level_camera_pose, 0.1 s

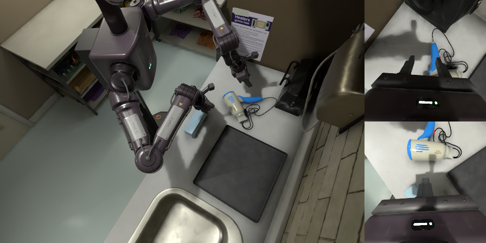R 43 891 529, 49 84 22, 46 -3 -89, 0. L 240 867 655, 51 86 0, 0 -1 -100, 56. Base. Camera 1907, -11 89 45, 99 12 0
R511723382549584522546497411000 L560717414551586500500499400056 B500500500

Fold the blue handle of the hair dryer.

R516723382560578514524499403000 L564726407547588502505500400054
